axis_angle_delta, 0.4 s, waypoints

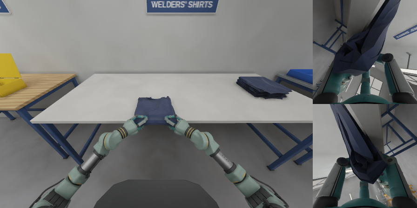R 593 -66 34, 72 69 -7, -64 63 -43, 8, tips 0 -8 145, 18 11 149, -6 0 146. L 592 69 34, 73 -68 -7, 63 64 44, 6, tips 0 9 146, 14 -10 148, -6 1 146. Base. Head 0 36. Camera 113 0 495, 81 0 -59, 0 -100 0

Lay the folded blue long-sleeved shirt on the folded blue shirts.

right position: -0.1 0.0 2.0; rotation: 0.00 1.00 -0.05 4.3; gripper: 1.4; thumb: 0.0 1.7 -1.1; index: -3.0 -1.9 -2.0; middle: 2.5 -1.1 -1.9
left position: -0.2 0.1 1.9; rotation: -0.01 1.00 0.00 4.3; gripper: 1.4; thumb: 0.0 -1.7 -1.0; index: -2.8 1.8 -2.0; middle: 2.4 1.0 -1.8
base: 0.0 0.0 0.0
head: 0.1 0.0
